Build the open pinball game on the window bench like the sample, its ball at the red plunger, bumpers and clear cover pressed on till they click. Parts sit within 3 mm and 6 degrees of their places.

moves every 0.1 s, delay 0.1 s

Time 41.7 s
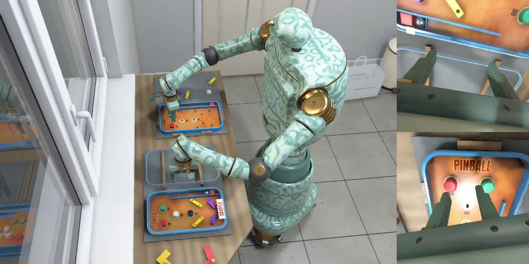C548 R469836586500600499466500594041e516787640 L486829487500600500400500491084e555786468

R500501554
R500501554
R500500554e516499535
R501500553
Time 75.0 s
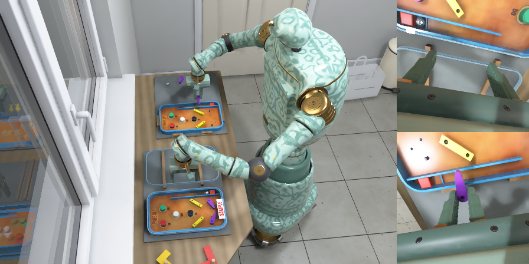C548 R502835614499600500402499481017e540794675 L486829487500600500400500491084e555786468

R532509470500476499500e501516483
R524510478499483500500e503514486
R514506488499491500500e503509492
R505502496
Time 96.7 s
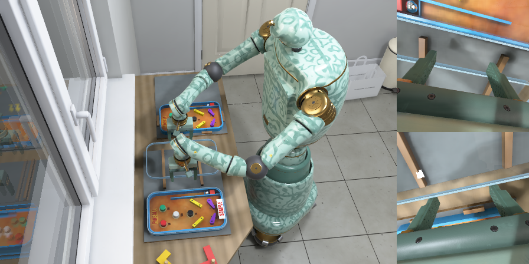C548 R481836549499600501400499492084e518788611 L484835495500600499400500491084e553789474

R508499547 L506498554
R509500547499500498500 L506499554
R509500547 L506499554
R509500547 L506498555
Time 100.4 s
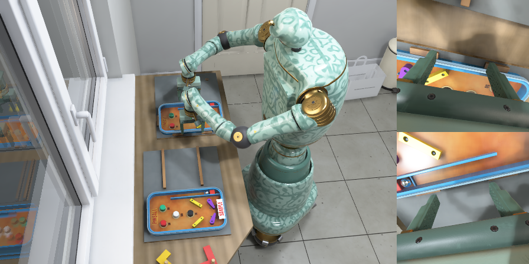C548 R489839618500600500400500491084e536790674 L493839563500600500400500492084e545792512

R502500488 L499500512
R502503488 L499503512
R501505491 L500505508
R500507496 L500506504
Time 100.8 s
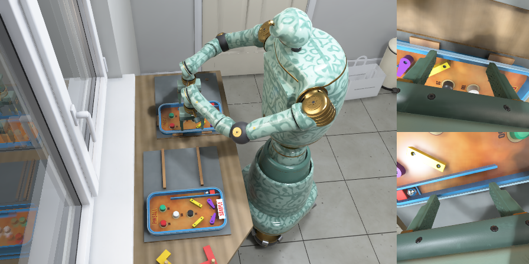C548 R490840613500600500400500491084e534791671 L493840568500600500400500492084e544790517

R500508499 L501508501
R500509499 L501511501
R500509500 L501511501
hold
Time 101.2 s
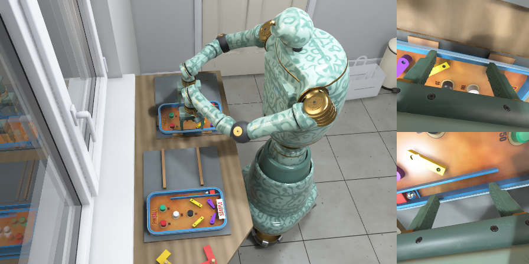C548 R490841613500600501400500491083e533792670 L493840568499600500400499491084e544790518

hold
R500493500 L501495501
R500476502499500500527 L501478499500500499526
R499458510e495478512 L501460491
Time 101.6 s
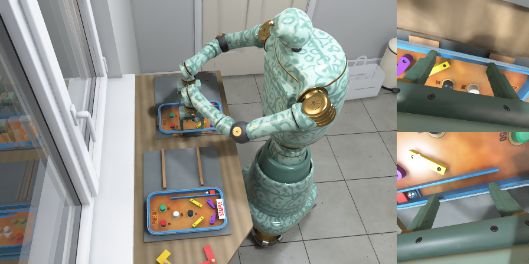C548 R489839613500600500400500491084e533792670 L493838569500600499400500491084e544790518

R501451519500500500500e497472517 L503452480501499500500
R499456530 L503455469
R496463537 L503462462
R496471535 L503471465
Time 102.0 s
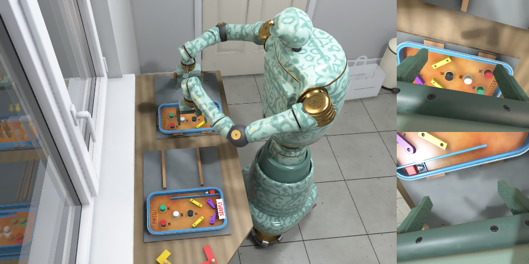C548 R489820623500600500400500491110e532780677 L494820559499600501400499490110e541784508

R499478527 L503478473
R500488515 L502488484
hold
R500500501
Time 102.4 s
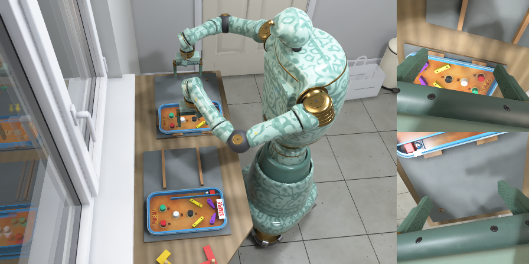C548 R488813632500600500400500491110e536773685 L495812549500600500400500491110e539779496

hold
hold
hold
hold
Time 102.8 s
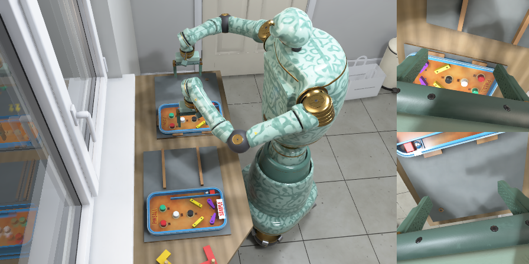C548 R488813632500600500400500491110e536772685 L495812549500600500400500491110e539778496

hold
hold
hold
hold
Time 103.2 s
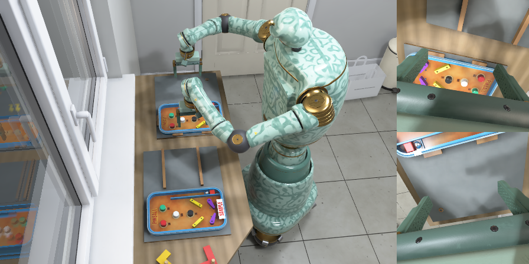C548 R488813632500600500400500491110e536772685 L495812549500600500400500491110e539778496

done
